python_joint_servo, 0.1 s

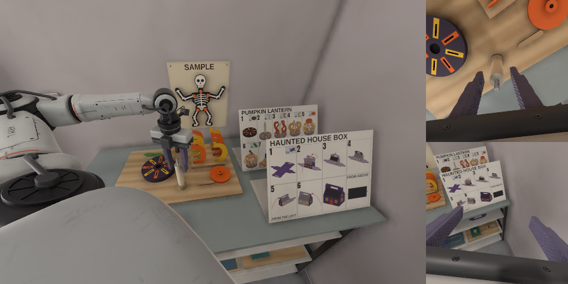R joints 77 105 -14 112 -47 88 6, 311 -353 512, 69 46 -57, 48 -87 -12, 128. L joints 67 101 -65 125 -85 89 55, 294 443 136, 0 0 -100, 52 -86 0, 51. Torso joints 400. Base. Head 47 36. Camera 129 65 535, 55 60 -58, 74 -68 0
right.servo_j([1.337, 1.835, -0.247, 1.951, -0.817, 1.536, 0.111])
right.gripper.move(0.128)
left.servo_j([1.161, 1.767, -1.138, 2.177, -1.487, 1.556, 0.968])
left.gripper.move(0.051)
torso.move(0.400)
base.move(0.000, 0.000, 0.000)
head.move(0.827, 0.624)

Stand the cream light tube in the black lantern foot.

right.servo_j([1.338, 1.836, -0.248, 1.952, -0.816, 1.536, 0.110])
left.servo_j([1.122, 1.769, -1.182, 2.183, -1.530, 1.481, 0.970])
